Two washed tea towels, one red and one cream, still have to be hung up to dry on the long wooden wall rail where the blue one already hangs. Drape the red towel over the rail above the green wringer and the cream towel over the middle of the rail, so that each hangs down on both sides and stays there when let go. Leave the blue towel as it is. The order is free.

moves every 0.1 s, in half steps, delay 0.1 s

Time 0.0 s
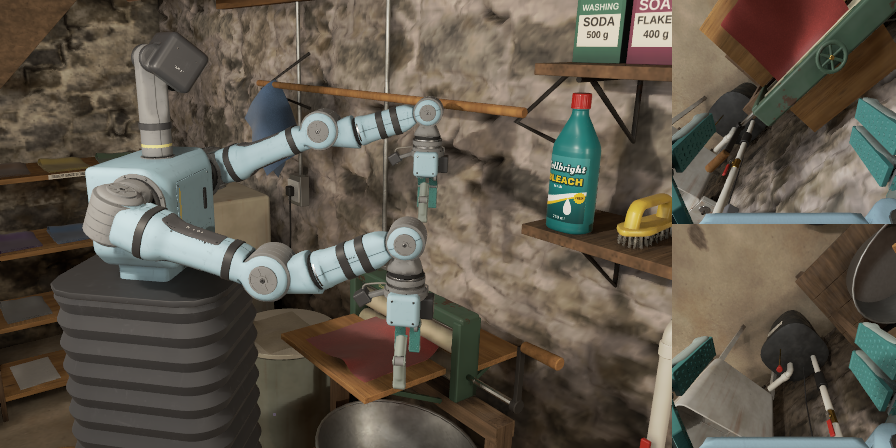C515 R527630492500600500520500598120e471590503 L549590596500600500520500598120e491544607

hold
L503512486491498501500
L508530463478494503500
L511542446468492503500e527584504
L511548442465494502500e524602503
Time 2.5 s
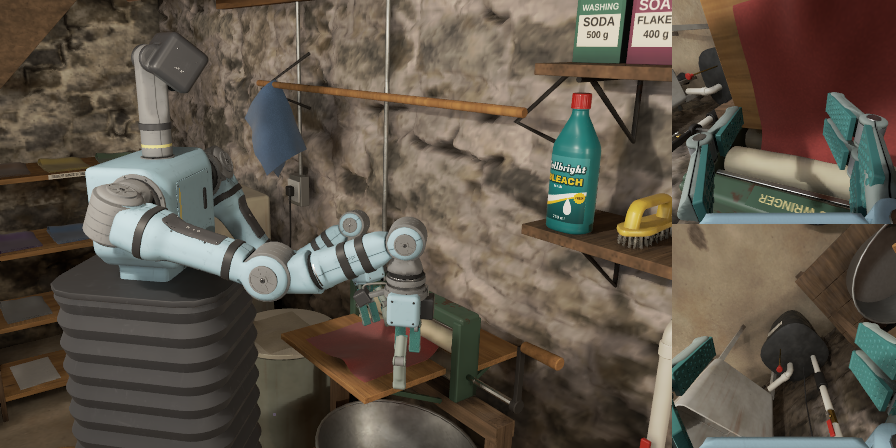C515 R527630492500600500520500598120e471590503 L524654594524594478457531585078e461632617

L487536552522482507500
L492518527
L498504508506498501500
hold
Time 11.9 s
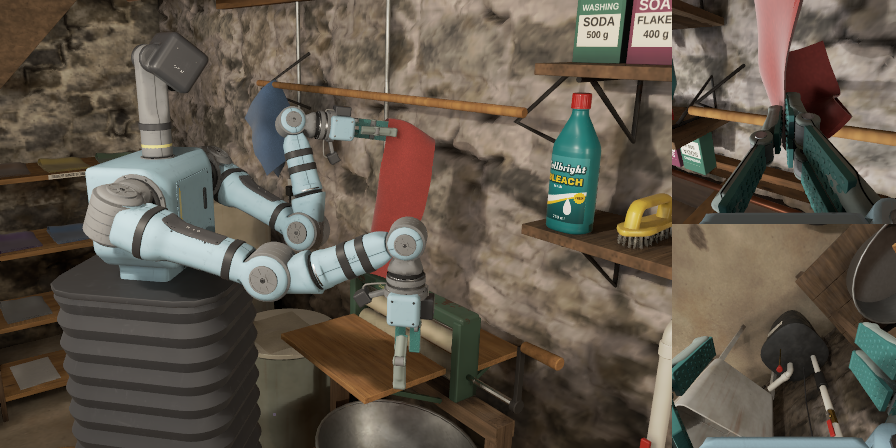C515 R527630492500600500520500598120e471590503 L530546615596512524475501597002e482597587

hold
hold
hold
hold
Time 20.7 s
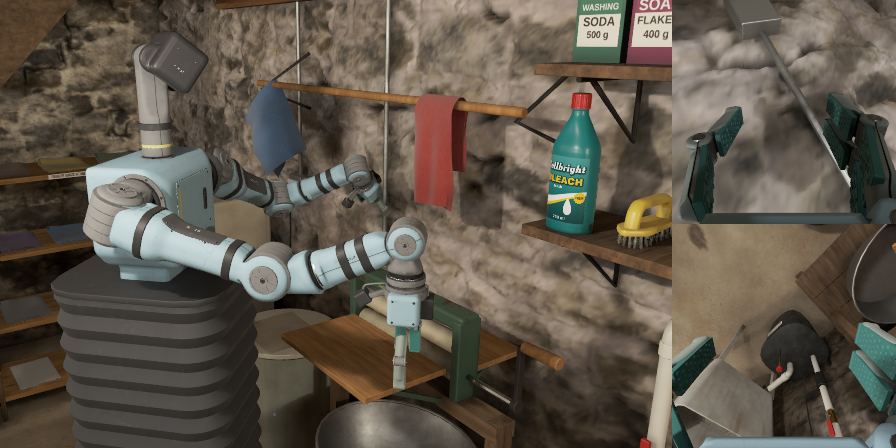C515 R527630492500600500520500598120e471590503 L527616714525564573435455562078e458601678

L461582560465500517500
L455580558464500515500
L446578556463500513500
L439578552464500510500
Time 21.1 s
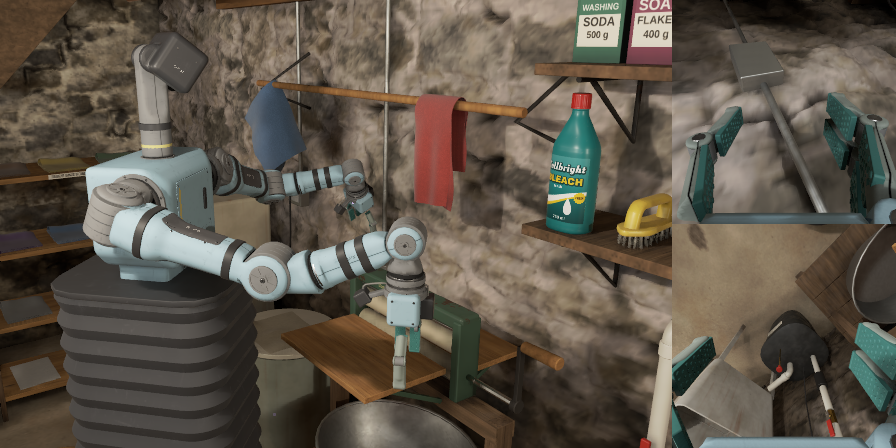C515 R527630492500600500520500598120e471590503 L519634727516582555440464571078e452594685

L434574548466500507500
L427572545468498503500
L422566542471498500500
L420562538474496498500
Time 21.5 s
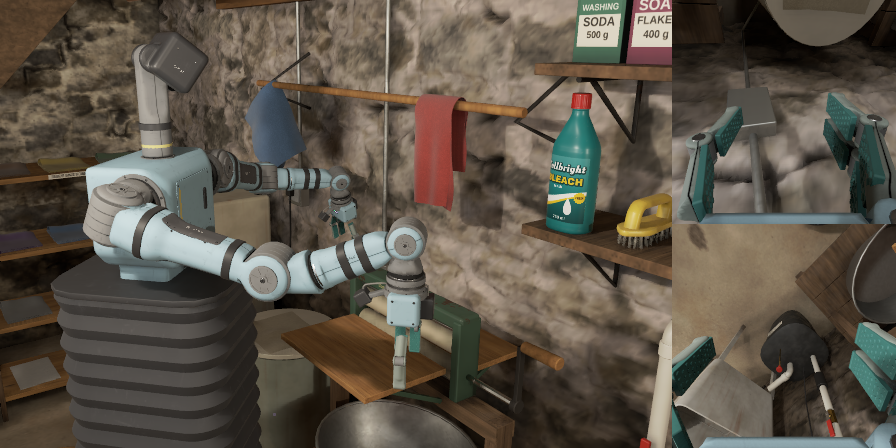C515 R527630492500600500520500598120e471590503 L505650737512593534441480578078e447589688

L416554533478496496500
L412548531479494495500
L414538527484494494500
L418532522487494495500
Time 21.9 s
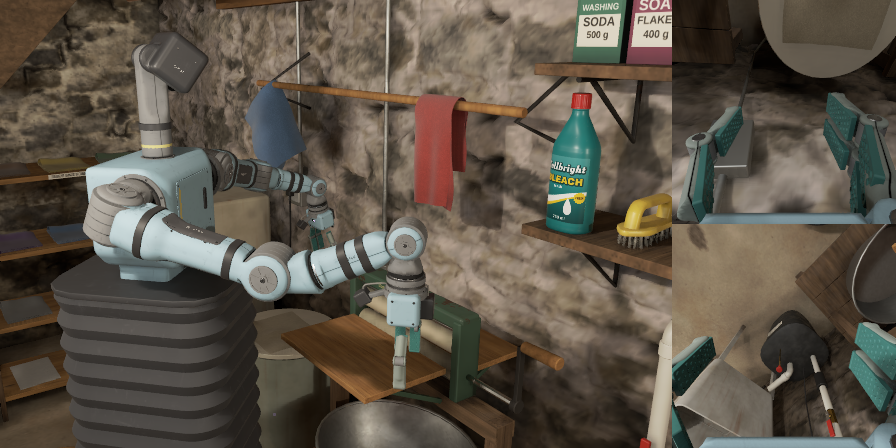C515 R527630492500600500520500598120e471590503 L488661744515597518439495579078e442587690

L418524522489494495500
L419518519492494496500
L422510517492496496500
L423502514493496497500
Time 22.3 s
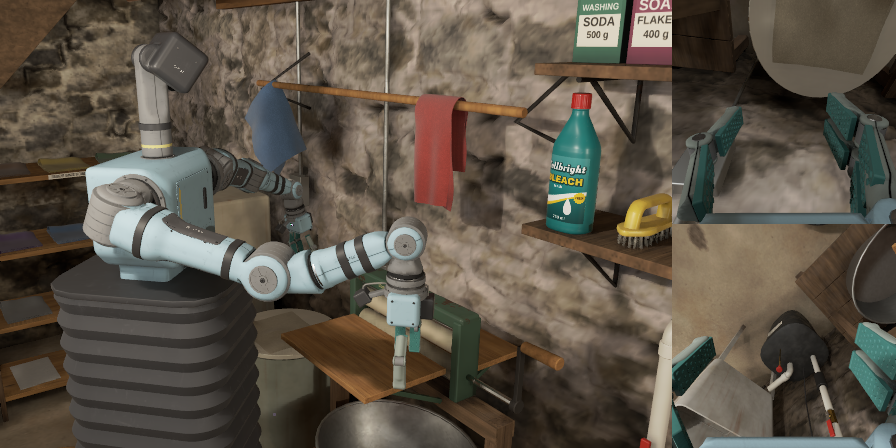C515 R527630492500600500520500598120e471590503 L471666748519598512436503577078e436588691

L428494515495496496500
L432488518498496497500e471488503
L457490512501496497500
hold
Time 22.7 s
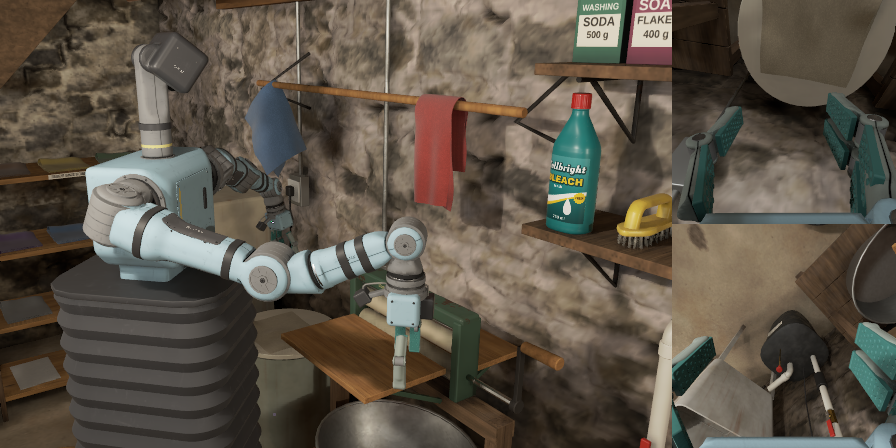C515 R527630492500600500520500598120e471590503 L457665752522597509434508575078e431587692

hold
hold
hold
hold
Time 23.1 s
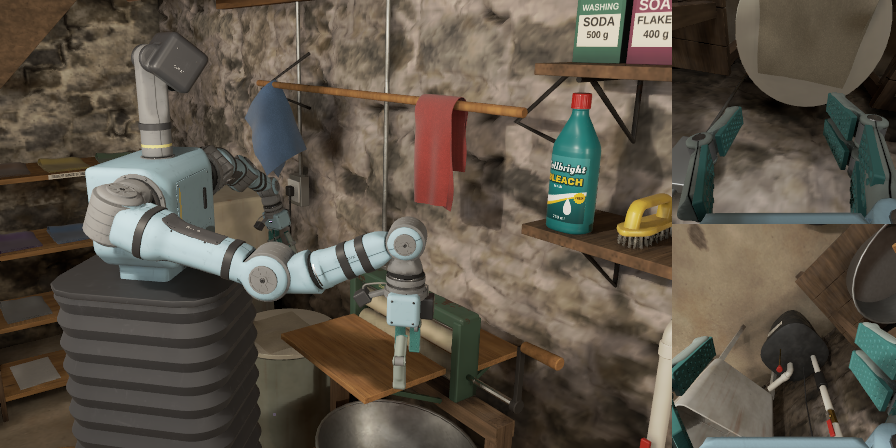C515 R527630492500600500520500598120e471590503 L456665752522597510434508574078e430586693

R497500499 L499502498
R497506499e500508500 L499508498e500510500
R500516500e500518500 L500516500e502520499
R500528500e500528500 L500526500e500530500
R500536500e500536500 L500536500e500538500
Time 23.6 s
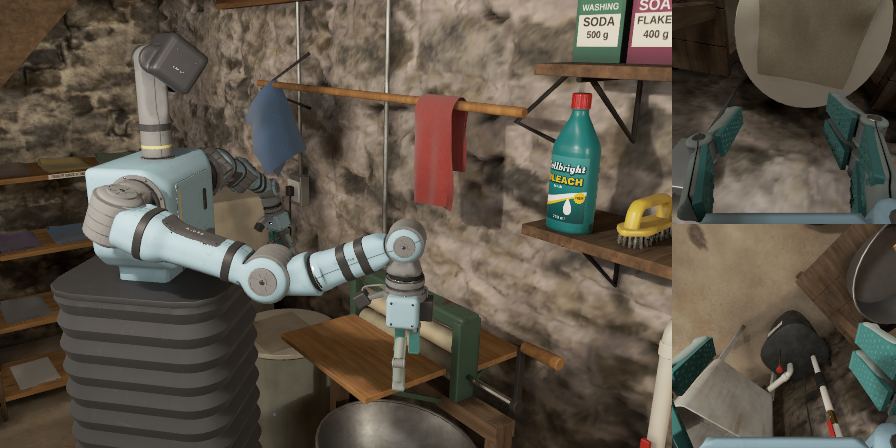C515 R527631492500600500520500598120e471592503 L456666752522597510434508574078e430588693

R502542499e500540500 L501542502e503546498
R500552500e500548500 L501552502e505558497
R500552500e500552500 L499552503e505558497
R500550500e500550500 L498550501e502554499
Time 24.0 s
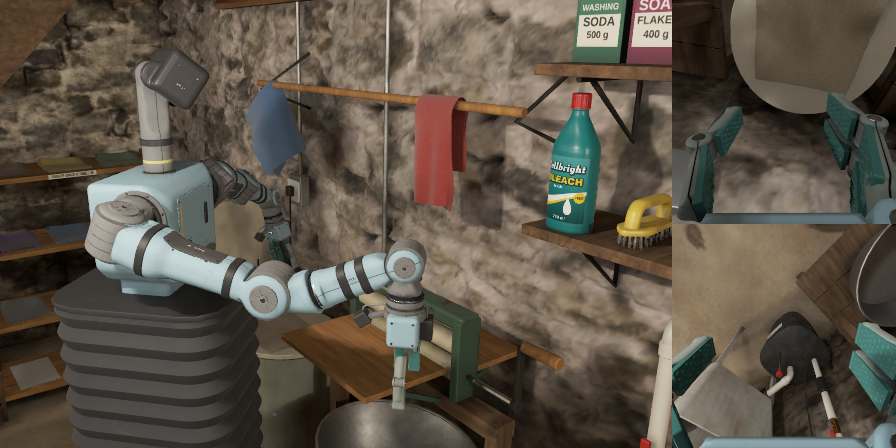C515 R527641492500600500520500598120e471600503 L456676752522597510434507574078e430598692

R499544498e500546500 L498544501e500546500
R499542498e500546500 L500544500e498542501
R499546498e500546500 L501546502e500546500
R500548500e500548500 L501548502e502548499
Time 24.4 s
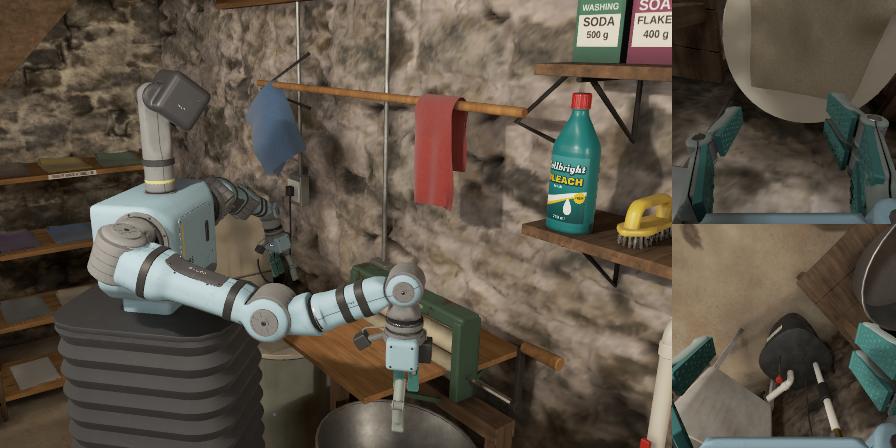C515 R527651492500600500520500598120e471610503 L456686752522597510434507574078e431608692

R500548500e500548500 L500548500e500548500
R500546500e500548500 L500546500e500546500
R500546500e500546500 L500544500e500546500
R500546500e500546500 L500546500e500546500
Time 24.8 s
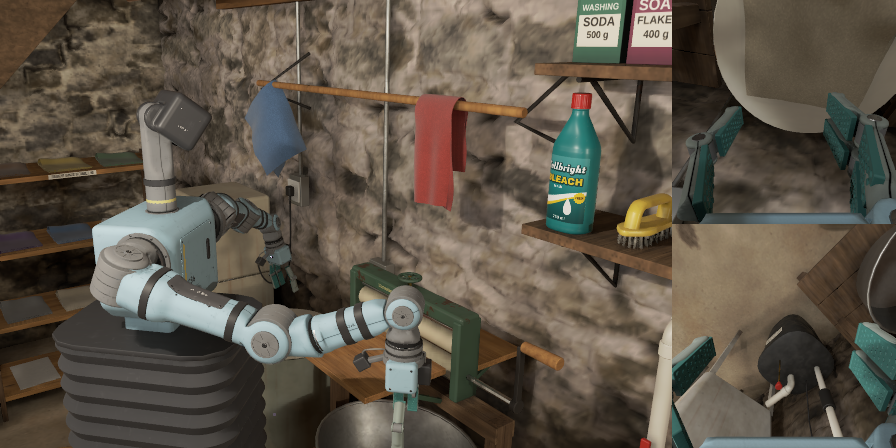C515 R527661492500600500520500598120e471621503 L456696752522597510434507574078e431618692

R500548500e500548500 L500548500e498546501
R499544498e500548500 L500544500e498544501
R499548498e500548500 L500546500e500548500
R500548500e500548500 L500548500e502550499
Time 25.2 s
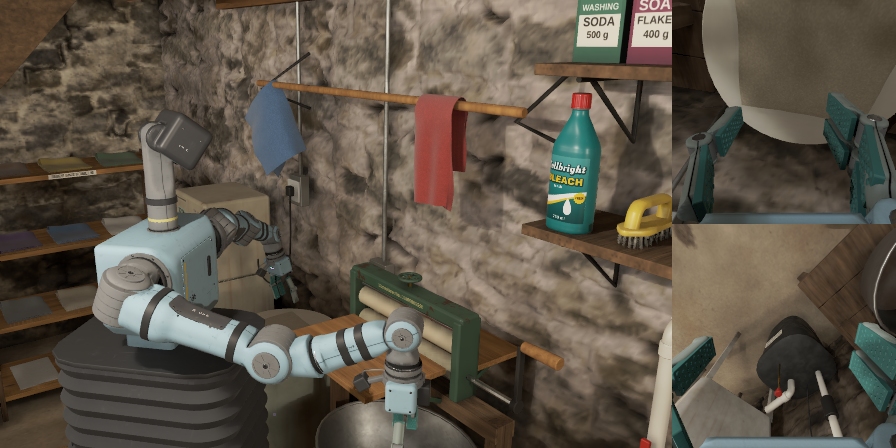C515 R527671492500600500520500598120e471630503 L456706752522597510433507574078e431628692

R500550500e500548500 L500550500e500550500
R500546500e500546500 L500546500e500546500
R500546500e500548500 L498546501e498546501
R500546500e500546500 L498546501e500546500
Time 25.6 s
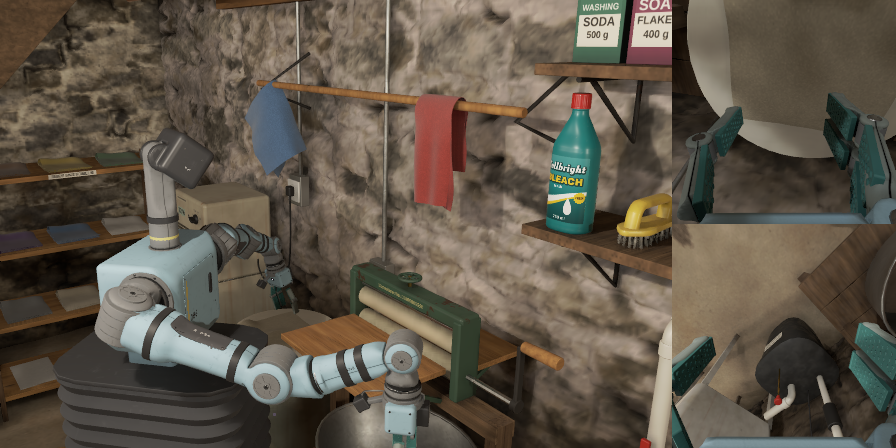C515 R527681492500600500520500598120e471640503 L457716752522597510434507574078e431638692

R500546500e500546500 L500546500e500544500
R499544498e500546500 L500542500e498540501
R499534498e502542499 L500532500e496530505
R500524500e500530500 L500524500e498522504
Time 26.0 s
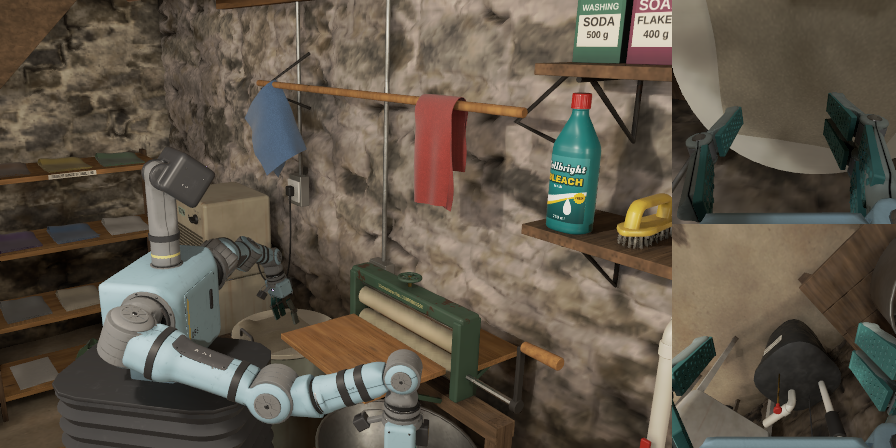C515 R527690492500600500520500598120e471650503 L456725752522597510434507574078e430647692

R500514500e500518500 L499516498e498514501
hold
hold
L481512501503500505500
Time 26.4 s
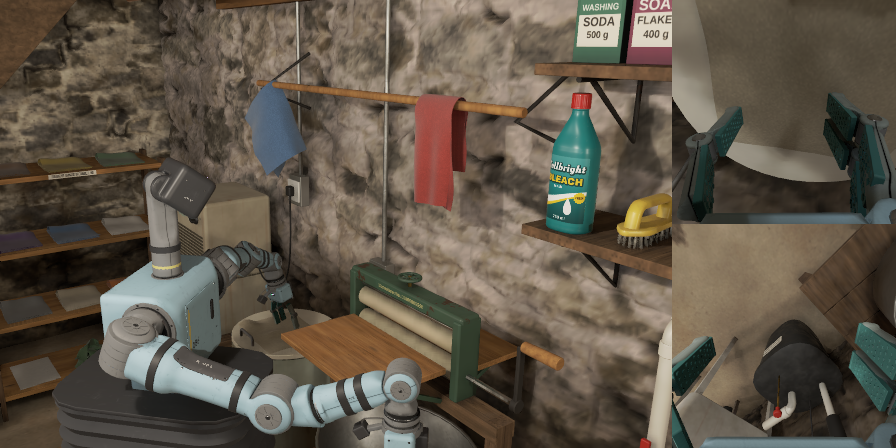C515 R527693492500600500520500598120e471654503 L456729753522597510434508574078e430650693

L463522503506498508500
L455524505507498510500
L456522503508496509500
L468522503
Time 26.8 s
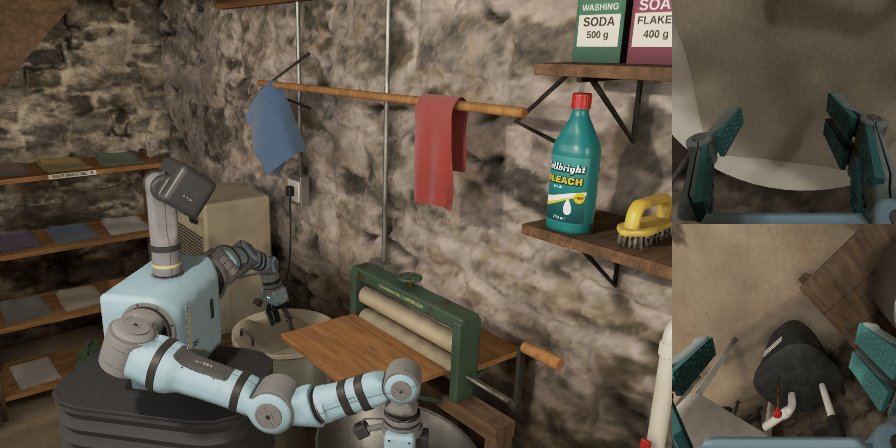C515 R527694492500600500520500598120e471654503 L451732753517598513433502574078e428650693

L483522500505498504500
L496522501
R500502500 L499522498
L501514497
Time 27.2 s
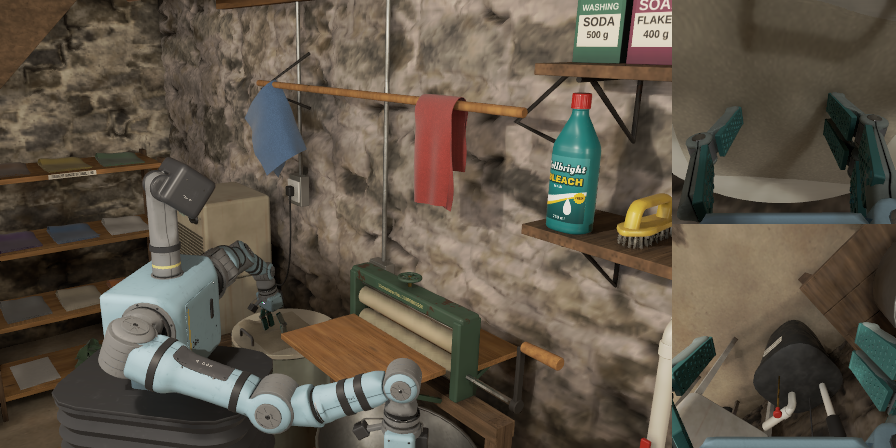C515 R527694492500600500520500598120e471654503 L446736754514598517432497573078e425651693

hold
L500506500500500500497
L500506500500500500496
hold
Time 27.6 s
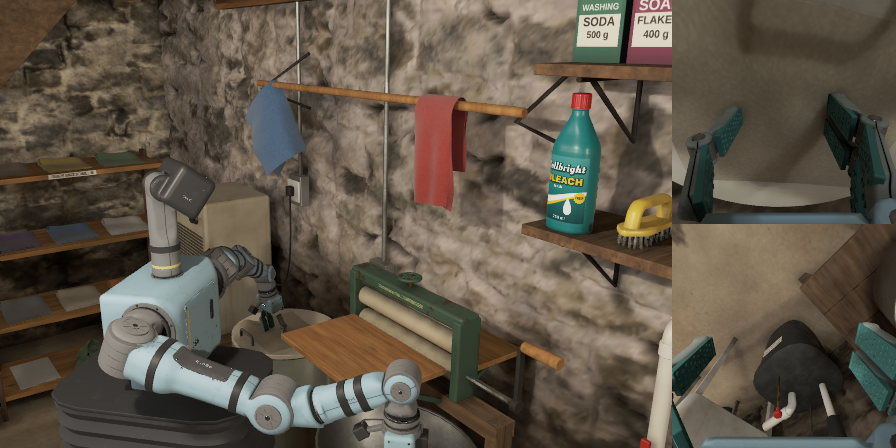C515 R527694491500600500520500598120e471654503 L446737754513598518432496573077e426653692

hold
hold
L501504497499500498495
L501502497
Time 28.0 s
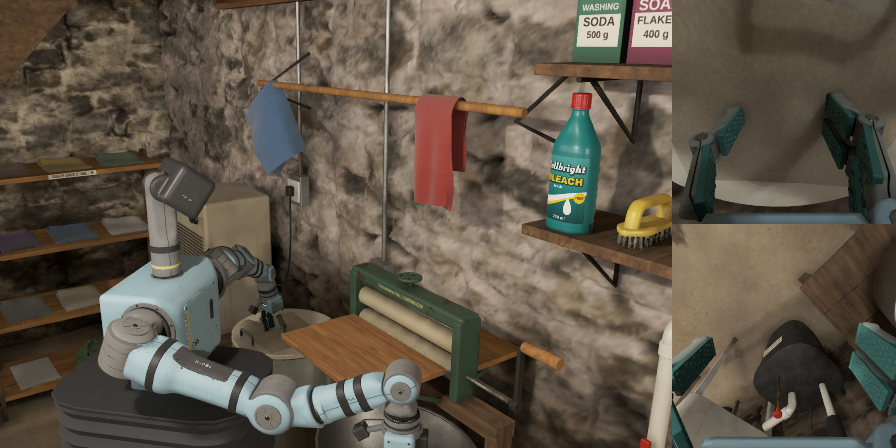C515 R527694491500600500520500598120e471654503 L446737754513598518432496573074e426653692

L502502499499500498492
hold
L501502497499500498493
hold
